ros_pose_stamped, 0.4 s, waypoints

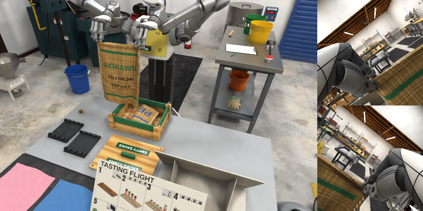R 708 -81 536, 58 1 -82, 82 2 58, 0, tips 18 45 134, 25 50 134, 7 56 137, -12 51 132. L 703 137 533, 58 -4 -81, -81 5 -58, 0, tips 17 -43 134, 26 -57 136, 6 -52 136, -12 -52 132. Base. Camera 1613 550 918, -76 -25 -60, -33 94 2
right_pose: {position: {x: 0.7080, y: -0.0806, z: 0.5362}, orientation: {x: 0.665, y: 0.683, z: 0.216, w: 0.213}}
right_gripper: {position: 0.0000}
right_thumb: {thumb_x: 0.0175, thumb_y: 0.0447, thumb_z: 0.1344}
right_index: {index_x: 0.0252, index_y: 0.0502, index_z: 0.1344}
right_middle: {middle_x: 0.0067, middle_y: 0.0555, middle_z: 0.1367}
right_ring: {ring_x: -0.0116, ring_y: 0.0512, ring_z: 0.1316}
left_pose: {position: {x: 0.7029, y: 0.1374, z: 0.5330}, orientation: {x: -0.651, y: 0.695, z: -0.225, w: 0.207}}
left_gripper: {position: 0.0000}
left_thumb: {thumb_x: 0.0173, thumb_y: -0.0434, thumb_z: 0.1345}
left_index: {index_x: 0.0258, index_y: -0.0568, index_z: 0.1364}
left_middle: {middle_x: 0.0062, middle_y: -0.0524, middle_z: 0.1363}
left_ring: {ring_x: -0.0116, ring_y: -0.0518, ring_z: 0.1318}
base: {forward: 0.0000, left: 0.0000, turn_left: 0.000}

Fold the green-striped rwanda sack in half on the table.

right_pose: {position: {x: 0.7134, y: -0.0850, z: 0.5335}, orientation: {x: 0.667, y: 0.682, z: 0.215, w: 0.210}}
right_thumb: {thumb_x: 0.0238, thumb_y: 0.0902, thumb_z: 0.1060}
right_index: {index_x: 0.0170, index_y: 0.0260, index_z: 0.1198}
right_middle: {middle_x: 0.0050, middle_y: 0.0376, middle_z: 0.1267}
right_ring: {ring_x: -0.0116, ring_y: 0.0520, ring_z: 0.1316}
left_pose: {position: {x: 0.7082, y: 0.1329, z: 0.5311}, orientation: {x: -0.651, y: 0.696, z: -0.222, w: 0.207}}
left_thumb: {thumb_x: 0.0243, thumb_y: -0.0893, thumb_z: 0.1065}
left_index: {index_x: 0.0179, index_y: -0.0279, index_z: 0.1209}
left_middle: {middle_x: 0.0049, middle_y: -0.0374, middle_z: 0.1270}
left_ring: {ring_x: -0.0116, ring_y: -0.0517, ring_z: 0.1318}
base: {forward: 0.0057, left: 0.1222, turn_left: 0.002}
